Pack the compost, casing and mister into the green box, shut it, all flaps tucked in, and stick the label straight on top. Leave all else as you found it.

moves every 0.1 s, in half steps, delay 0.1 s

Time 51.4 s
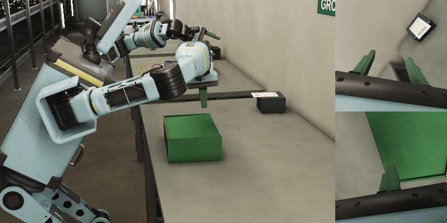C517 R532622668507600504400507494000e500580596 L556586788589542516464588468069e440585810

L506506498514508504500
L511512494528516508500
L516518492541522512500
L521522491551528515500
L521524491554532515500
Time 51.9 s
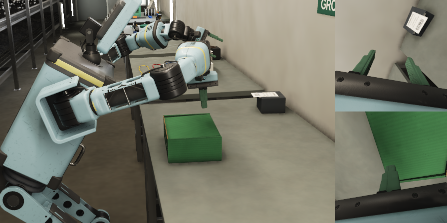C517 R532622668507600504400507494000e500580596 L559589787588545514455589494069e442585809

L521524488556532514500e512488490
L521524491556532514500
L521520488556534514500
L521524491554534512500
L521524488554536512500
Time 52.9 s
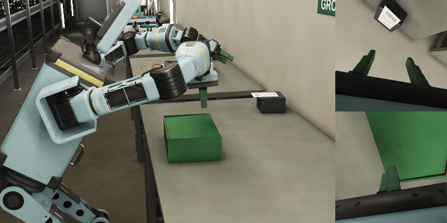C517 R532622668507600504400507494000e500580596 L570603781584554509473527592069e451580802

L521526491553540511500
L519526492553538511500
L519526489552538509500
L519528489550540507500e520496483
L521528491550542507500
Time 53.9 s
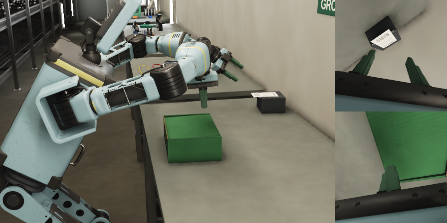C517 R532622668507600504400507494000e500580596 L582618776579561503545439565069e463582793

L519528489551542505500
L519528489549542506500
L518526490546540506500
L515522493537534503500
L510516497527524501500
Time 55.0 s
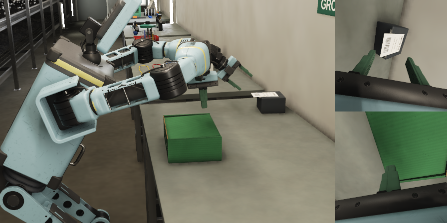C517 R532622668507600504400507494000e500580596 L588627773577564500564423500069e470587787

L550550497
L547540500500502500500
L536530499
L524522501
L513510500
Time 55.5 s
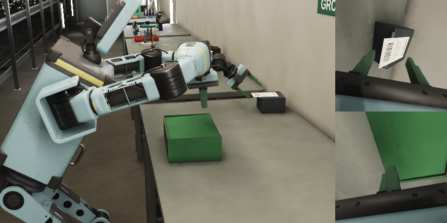C517 R532623668507600504400507494000e500580596 L600637772576565499565424499069e480598774

hold
hold
L498500501500498500460
L501500502500498500460
L500500500500500500460
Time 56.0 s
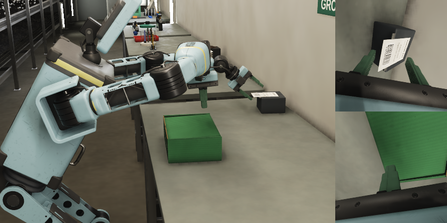C517 R532622668507600504400507494000e500580596 L601639772577564499564423500061e482599771

L500502500500500500460
L500500500500500500467
L504502502
hold
hold
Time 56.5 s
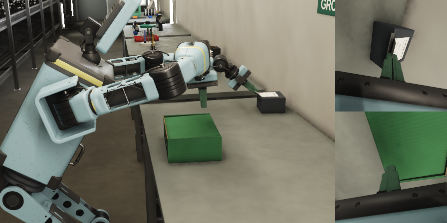C517 R532622668507600504400508494000e500580596 L601638772577564499564423500000e482599771

hold
L500500500
L496488501
L490470501
L482456500
L477452501
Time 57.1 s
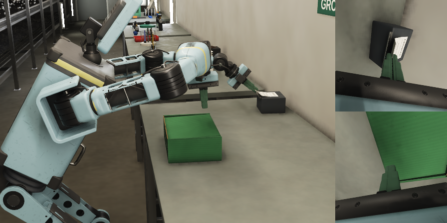C517 R533623668507600504400507494000e500580596 L600635772576564499564424500000e481597773

L474454500
L472456500e476460530
L469458500e472458529
L469462500e472470529
L472468500e476478525
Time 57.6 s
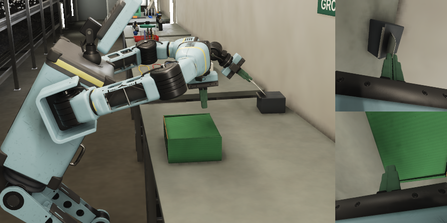C517 R532623668507600504400507494000e500580596 L593622772577564500564423500000e474586782

L484482500
L494494499
hold
hold
B499499500
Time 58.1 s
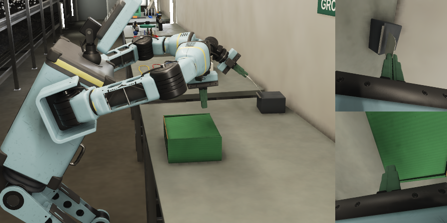C517 R532622668507600504400507494000e500580596 L589618772576564500564424500000e470583785

B492495500
B479489499
B466482499
B458477499
B458477499
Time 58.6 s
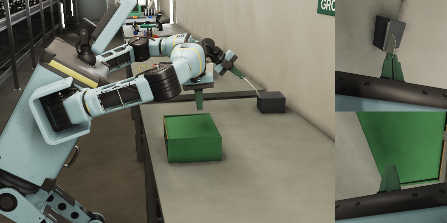C517 R525623663507600504400507495000e492580591 L582619767576565499565424500000e463583780

B465481499
B478488499
hold
hold
hold
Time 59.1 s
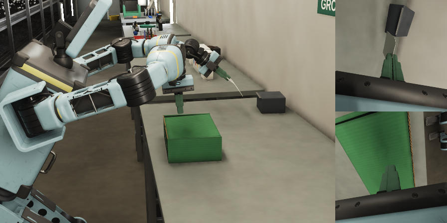C517 R509622651508600504400508495000e477580580 L566617755577564499564423499000e449583769

hold
hold
hold
hold
R520498486501500502500 L490500475
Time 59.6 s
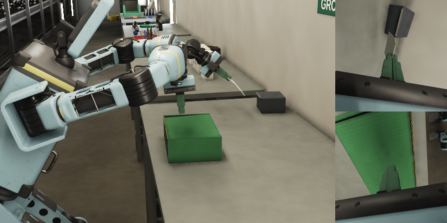C517 R511622652507600504400507495000e478580580 L567618756576564499564424499000e449583770

R538494468504500505500 L472494445502502499500
R557492450507500505500 L459490417502502496500
R572490440508498506500 L452490402503500495500
R575490437508498506500 L449490394
R571490438508500506500 L448490390502500496500
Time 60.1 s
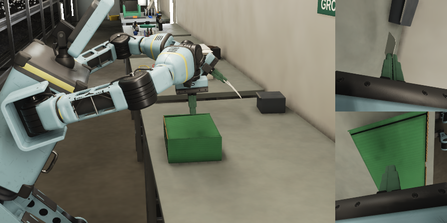C517 R522621643503600509400504495000e478583577 L559616740578562500562422498000e446577771

R556494451507500505500 L449492392e505470475
R538496468 L449492392500500497500e509468467
R520496483 L448492390500498497500e512468459
R506498495500500500500 L448492390499496498500
L448492390497496500500
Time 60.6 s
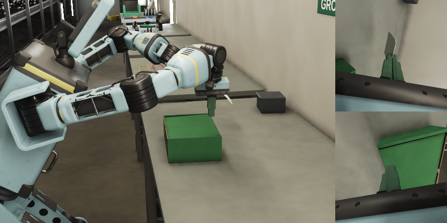C517 R535619631499599514400500494000e478584577 L545614710580560501560420497000e447569763

L448490390
L447490393497498503500e524488438
L445488393498496504500e525492433
L446488394499496506500
L444488395498498507500
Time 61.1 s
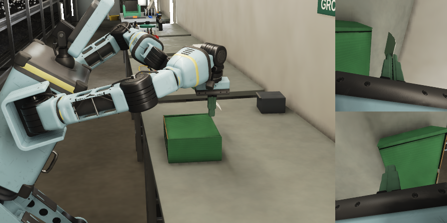C517 R535619631499599514400500494000e478584577 L530611680580560503560420500000e453564747

L448494403497498505500
L456506419498498504500
L473524449498498504500
L488538479
L493544495
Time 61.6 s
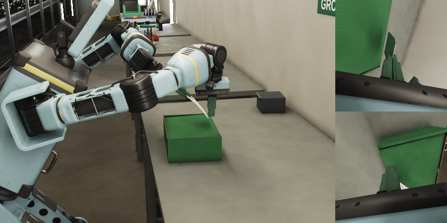C517 R535619631499599514400500494000e478584577 L518612657577564504564423503000e457562729

R499500506 L489544499e506510495
R492504530 L480540498
R483510564 L476536499
R474518597 L476538499
R469528609 L479538499
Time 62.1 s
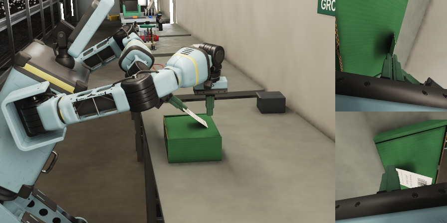C517 R534620638499599514400500494000e479584581 L513623656576564504564423503000e459565727

R474542584 L484538500
R481552552 L492534499
R489550522 L496526498
R497544505 L497518500
R500532500e499512490 L498510501
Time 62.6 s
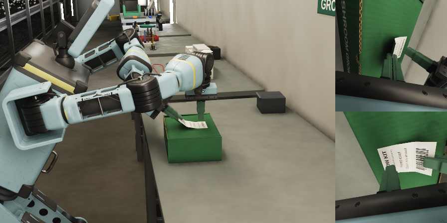C517 R528631657499599513400500494000e481589591 L510632656576564503564423503000e461569726

R499522498e498506491
R500510500e501502494
hold
hold
L503496500500500500514
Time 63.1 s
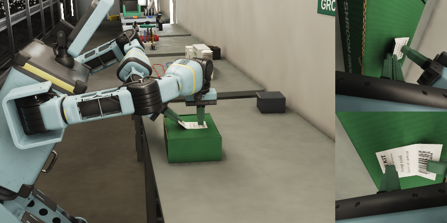C517 R528635657499599514400500494000e481591590 L509634656576564504564423503000e461570726

L506492501
L506492501
L499494498
L482484500
L462470501
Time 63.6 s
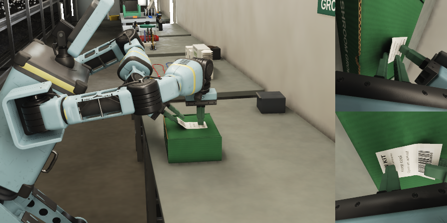C517 R528635657499599514400500494000e481591590 L510633656577564504564423503014e461570726

L456460519499500506500
R500508500 L457456539501498510540e475462545
R499500498 L459454573500498518540e474484584
R493490498 L464454603499498524540e469502619
R477484498 L468456618499500524532e457506630
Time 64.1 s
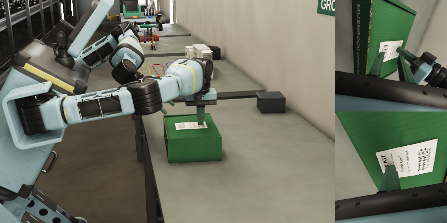C517 R528635657499599514400500494000e481591590 L499621665571570504570428504038e456563737

R462484498 L471456615498502523500e456524622
R458498496 L476468593498500517500e463530596
R466508497 L487480568500500513500
R480516498 L495492535
R494516499 L499498511
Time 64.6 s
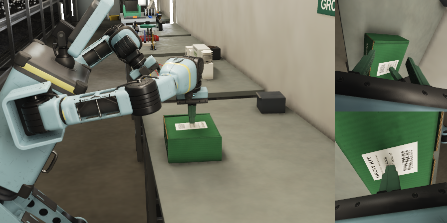C517 R519634657499599513400500494000e481589584 L492612691558581502581442504070e445567766

R500510500
R500502500
R498496501
R494488499
R477480498
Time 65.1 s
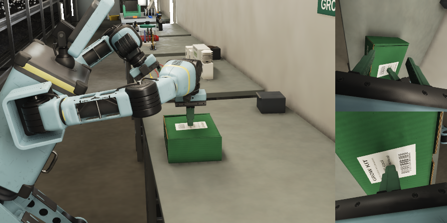C517 R518635656499599513400500494000e481590584 L492611693557582503582443504070e444568767

R461480496
R459496498
R465514498
R479522499501500502500
R494518499
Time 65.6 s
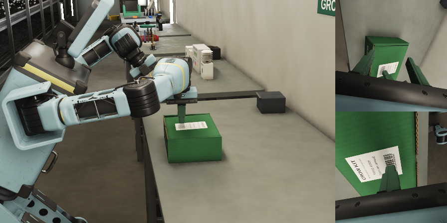C517 R510634656499599513400500494000e480589579 L492611693557582503582443504070e444568767

R500510500
hold
hold
R500502500
R500506500
R500508500
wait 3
R500486500
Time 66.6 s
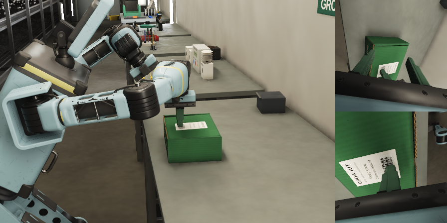C517 R509636656499599514400500494000e480591578 L492611693557582503582443504070e444568767

R499464493500500500540
R498444463499500498540
R494436430499500498540
R490440404500500500540
R489448390500498500540
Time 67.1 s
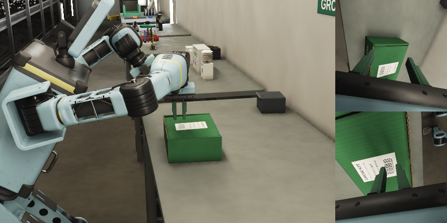C517 R508625648500599513400501494029e477586572 L492611693557582503582443504070e444568767

R488452385498500501526e457484414
R487452391
R490460412501500502500
R491474440
R497486469
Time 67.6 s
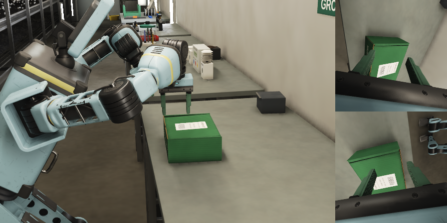C517 R504613620499599514400500494069e466583551 L492611693557582503582443504070e444568767

R501496492
hold
hold
hold
hold
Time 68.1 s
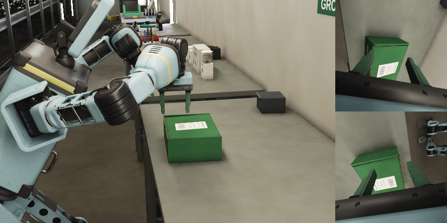C517 R504611616499599514400500494069e465583548 L492611693557582503582443504070e444568767

hold
hold
hold
hold
hold
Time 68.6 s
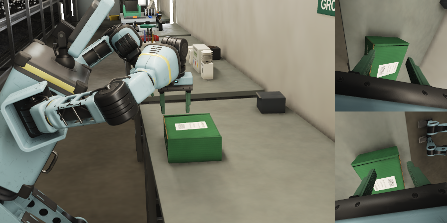C517 R504611616499599514400500494069e465583548 L492611693557582503582443504070e444568767

hold
hold
hold
hold
hold
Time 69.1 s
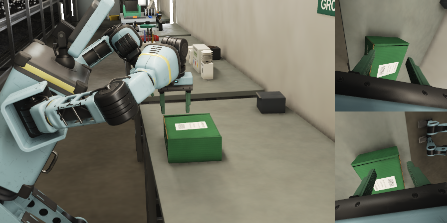C517 R504611616499599514400500494069e465583548 L492611693557582503582443504070e444568767

done
